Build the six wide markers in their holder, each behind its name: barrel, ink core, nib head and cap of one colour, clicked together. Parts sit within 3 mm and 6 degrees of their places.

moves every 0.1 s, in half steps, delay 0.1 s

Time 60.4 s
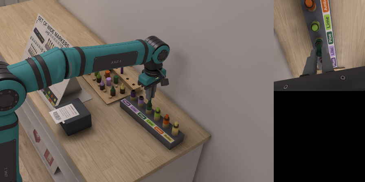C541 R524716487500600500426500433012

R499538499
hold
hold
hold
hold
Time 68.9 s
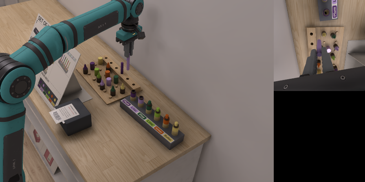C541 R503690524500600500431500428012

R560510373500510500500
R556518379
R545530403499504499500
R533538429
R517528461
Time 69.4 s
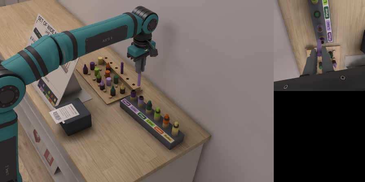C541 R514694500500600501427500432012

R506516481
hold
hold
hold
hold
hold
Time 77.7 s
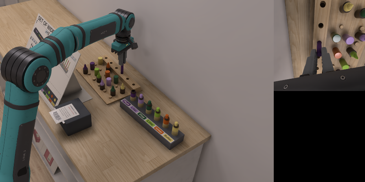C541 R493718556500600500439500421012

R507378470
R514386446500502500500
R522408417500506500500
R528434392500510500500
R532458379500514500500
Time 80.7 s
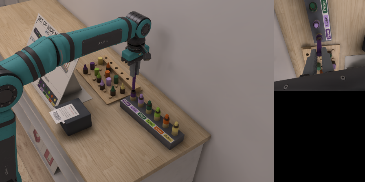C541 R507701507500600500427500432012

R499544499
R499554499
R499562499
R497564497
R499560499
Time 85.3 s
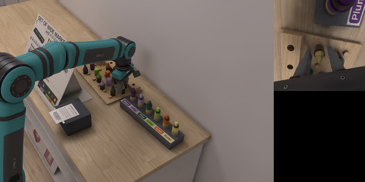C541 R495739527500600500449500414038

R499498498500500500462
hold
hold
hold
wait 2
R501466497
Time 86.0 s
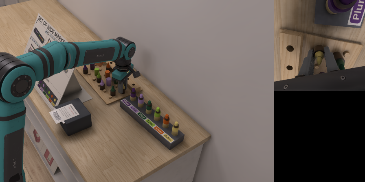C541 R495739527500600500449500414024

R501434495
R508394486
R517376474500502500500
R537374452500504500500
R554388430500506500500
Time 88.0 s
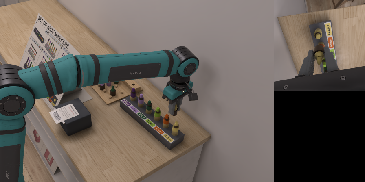C541 R548709460500600501425500434024

hold
R502504494500502500500
R498500499
hold
hold
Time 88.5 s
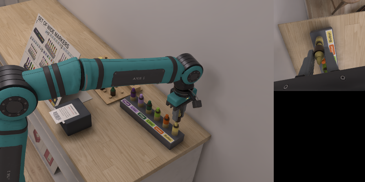C541 R550712457500600500424500435024

hold
hold
R497498503
hold
hold
R497496500
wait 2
R497512500
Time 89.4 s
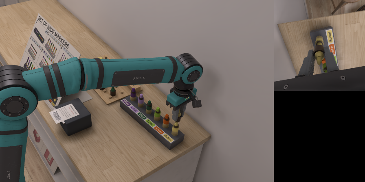C541 R549712458500600500424500435024

R497524500
R497534500
R498532499
R498528499
R497526497
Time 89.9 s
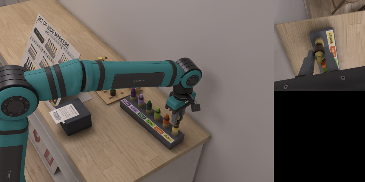C541 R549718458500600500424500435024

R497524500
R497522500
R497524500
R497528500
hold
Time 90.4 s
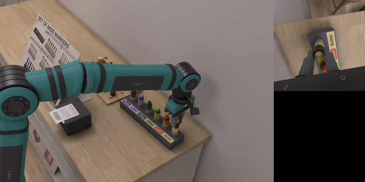C541 R549721458500600500424501435024

hold
hold
R498508499
R498498499499500502514
R497496500
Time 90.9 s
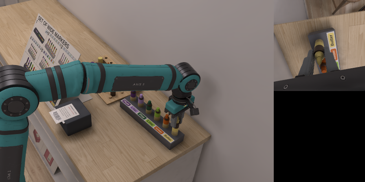C541 R549722458500600500424500435036

hold
R496488499
hold
hold
hold
R497468500
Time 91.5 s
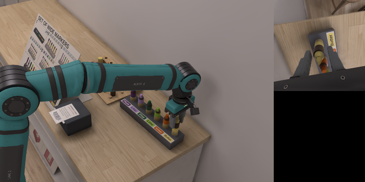C541 R549721458500600500424500435038

R497438500
R496420502
R492422509
R478446532
R461468558
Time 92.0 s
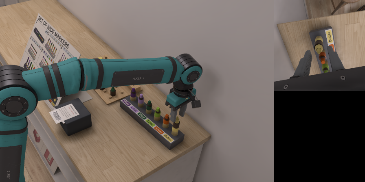C541 R549710458500600500424500435038

R439490587
R425500607
R418506617
R416510620500500500495
R414512622
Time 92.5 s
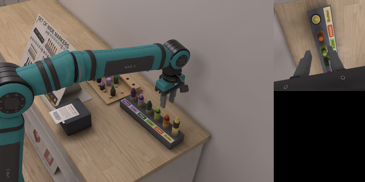C541 R537708477500600499424500435035

R414514622
R414514622503502500500
R417514621
R417514621
R416514621
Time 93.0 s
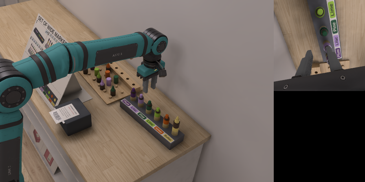C541 R520711501500600499423500436033

R415516622
R414516621
R416516622502502501500
R417514621
R417514621
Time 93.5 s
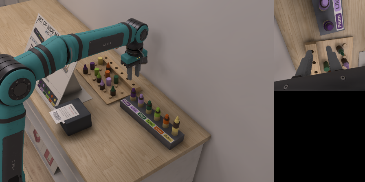C541 R503715526500600500423500436033

R416516620
R417516620
R418518619
R419520617
R420524613
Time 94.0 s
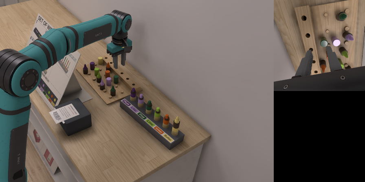C541 R487718551500600500423500437033

R433528595
R448528573
R470520543
hold
hold
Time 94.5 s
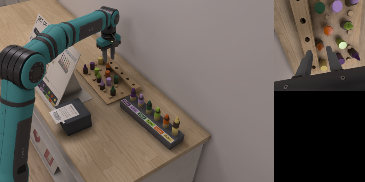C541 R475724567500600500423500437033

R498496499
R498496499500502500500
hold
hold
hold
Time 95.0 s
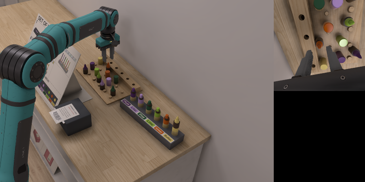C541 R475724568500600500422500437033

R499514494
R499532494500500500490
R499546494
R500548497
R500540497
R500530497
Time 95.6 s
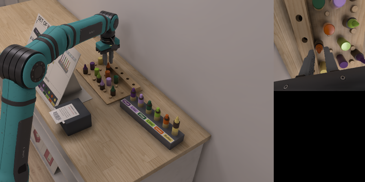C541 R475731568500600500422500437023

R500518497
hold
hold
R500498497500500500477
hold
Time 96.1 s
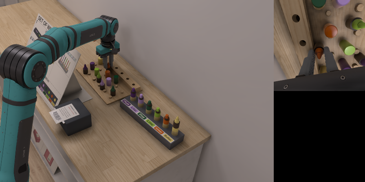C541 R475735568500600500422500437023

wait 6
R501498496
hold
R502498494
hold
hold
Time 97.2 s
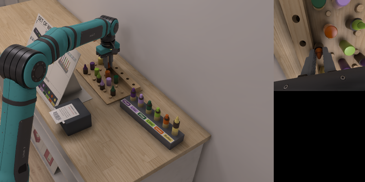C541 R475735567500600500422500437017

hold
hold
R500468497
R500434497
R502394494
R507372485
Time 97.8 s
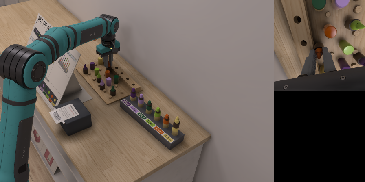C541 R476730567500600500422500437017

R522370466
R538380440
R556410414
R567436395500498500500
R574464382
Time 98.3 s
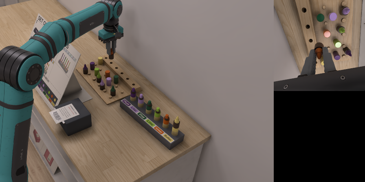C541 R482707558500600500422500437017

R577482379500498500500
R578492375
R578496376
R580498374
R580498374498498499500
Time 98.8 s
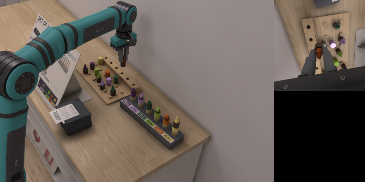C541 R498704534499600500423500436017

R580498374
R579496376
R580496376500498500500
R580498376
R580498377
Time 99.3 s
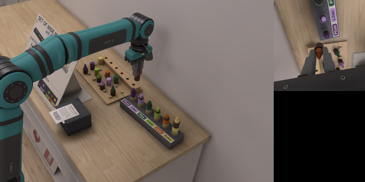C541 R514704509499600500424500435017

R579498375498498499500
R579498375
R579500376
R580504376
R576508381
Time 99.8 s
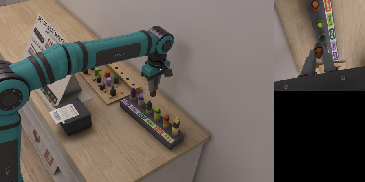C541 R530704484499600500424500435017

R565516400
R548520423
R529516454
hold
hold
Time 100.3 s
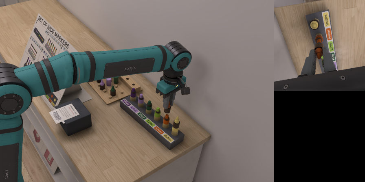C541 R541708467500600500424500435017

hold
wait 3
R496498502
hold
hold
hold
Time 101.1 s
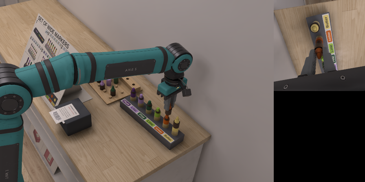C541 R541708467500600500424500435017

hold
R497512500
R494524500
R494532500
R496530502
R497528500
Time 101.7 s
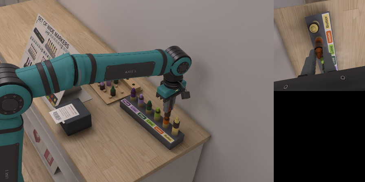C541 R541712467500600500424500435017

R497526500
R497524500
R498522499
R498524499
R498528499
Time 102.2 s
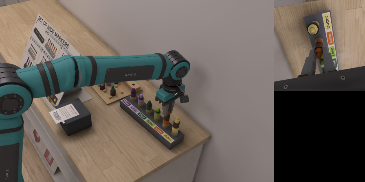C541 R541716467500600500424500435017

R497526500
R497520500
hold
hold
R498508499
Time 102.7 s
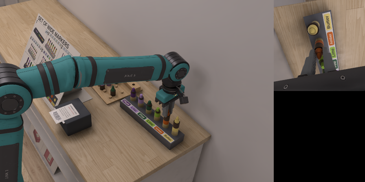C541 R541717467501600500424500435017

R498498499502500501521
R498496499
R497494497500500500500
hold
hold
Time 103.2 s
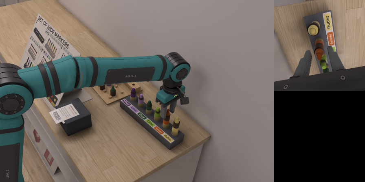C541 R541717467500600500424500435038

hold
hold
R497466500
R496436502
R482414508
R465416522500504500500
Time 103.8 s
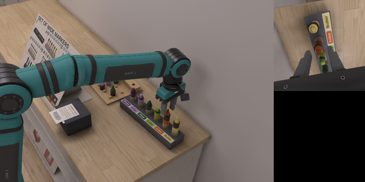C541 R540709468500600500424500435038

R436442540498514499500
R412470559497528497500
R400496568495538496500
R398508571495544496496
R406514566495548497500
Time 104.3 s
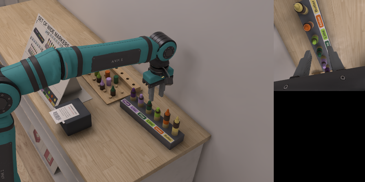C541 R525703478502600497414500449034

R414512565495548497500
R420512562494548499500
R425512561496548500500
R429512559496550500500
R433510557496550499500
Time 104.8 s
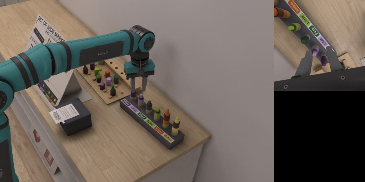C541 R509706491501600493402500481034

R434510557494548499500
R436510559494548499500
R436512561494548501500
R438512560494548502500
R438510562494548502500
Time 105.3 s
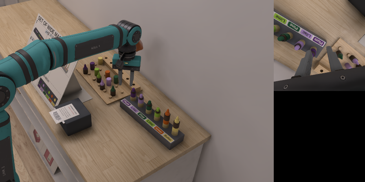C541 R496709503498599488401500516034

R440510562494548501500
R438510567496550501500
R440512569495550503500
R439512575495548504500
R436514580495548504500
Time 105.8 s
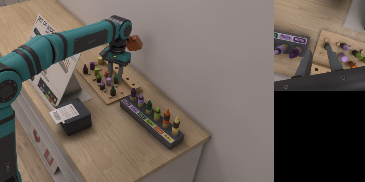C541 R484712517492599486412500548034

R432516588495548504500
R431522596496548505500
R429530605498542504500
R432540608498536504500
R443546589500524503500
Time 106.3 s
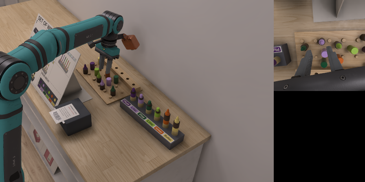C541 R470717537486598486432500573034

R461550564
R478534535
R491518514
hold
R499498499500500500500
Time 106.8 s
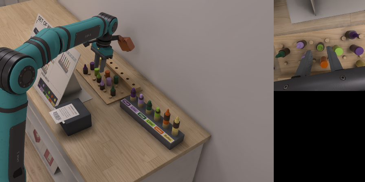C541 R465724546484598487436500577034

hold
hold
R500516497
R500534497500500500489
R499546499
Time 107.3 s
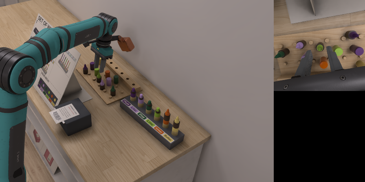C541 R465726546484598486436500577023

R499546499
R499538499
R500530497
R500520497
hold
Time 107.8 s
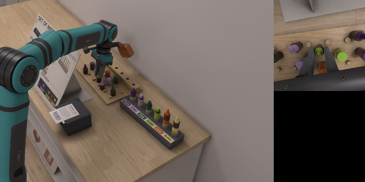C541 R465734546484598486436500577023

hold
R500498497501500499477
hold
hold
hold
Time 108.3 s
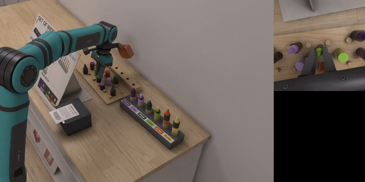C541 R465735546485598487436500577017

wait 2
R499470496
R501438490
R512404472500496500500
R524390451500490500500
R540400427500480500500
R550416408500468500500
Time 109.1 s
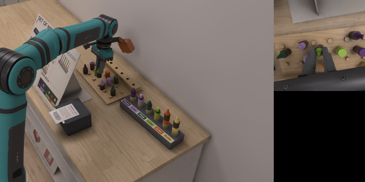C541 R467721542485598486434500575017

R556442401499460501500
R559458402500454500500
R559474410500454500500
R558480419500452500500
R555484425500452500500
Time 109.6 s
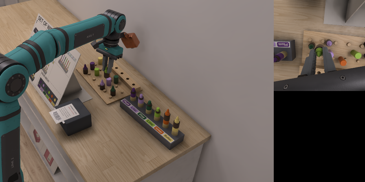C541 R479711523489598483415500553017

R555484428499452498500
R556484432499452498500
R556484435499452498500
R555486438500452500500
R555484439500452500500
